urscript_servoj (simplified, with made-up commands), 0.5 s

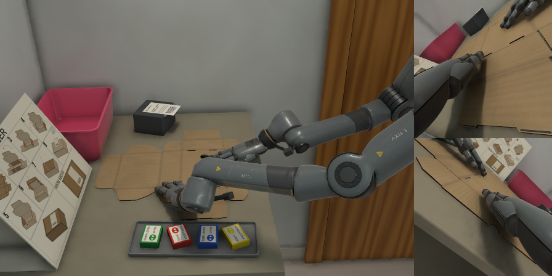R joints 14 12 -38 82 -2 -38 26, 601 -32 744, 22 8 -97, 90 38 23, 31, tips 59 103 74, 34 145 94, 6 157 97, -22 146 95. L joints 38 23 -22 49 73 -45 -55, 704 190 746, 16 -16 -98, -68 70 -22, 30, tips 58 -103 74, 34 -144 95, 6 -156 98, -22 -145 96. Torso joints 673. Base. Camera 315 1142 1577, 27 -82 -50, -95 -30 -3
right: servoj([0.2457, 0.2117, -0.6602, 1.4246, -0.0322, -0.6574, 0.4514])
right: rq_move(171)
right: set_thumb([0.059, 0.103, 0.074])
right: set_index([0.034, 0.145, 0.094])
right: set_middle([0.006, 0.157, 0.097])
right: set_ring([-0.022, 0.146, 0.095])
left: servoj([0.6682, 0.3977, -0.3765, 0.8608, 1.2828, -0.7792, -0.9597])
left: rq_move(174)
left: set_thumb([0.058, -0.103, 0.074])
left: set_index([0.034, -0.144, 0.095])
left: set_middle([0.006, -0.156, 0.098])
left: set_ring([-0.022, -0.145, 0.096])
set_torso([0.673])
set_base([0.000, 0.000, 0.0000])

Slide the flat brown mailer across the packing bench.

right: servoj([0.1225, 0.3150, -0.6830, 1.6172, 0.0164, -0.7057, 0.4029])
right: rq_move(214)
right: set_thumb([0.058, 0.104, 0.074])
right: set_index([0.033, 0.140, 0.099])
right: set_middle([0.006, 0.150, 0.105])
right: set_ring([-0.022, 0.143, 0.098])
left: servoj([0.4175, 0.4579, -0.4205, 1.2691, 1.0473, -0.7667, -0.6370])
left: rq_move(217)
left: set_index([0.033, -0.141, 0.098])
left: set_middle([0.006, -0.148, 0.106])
left: set_ring([-0.022, -0.142, 0.099])
set_base([0.000, 0.000, 0.0003])
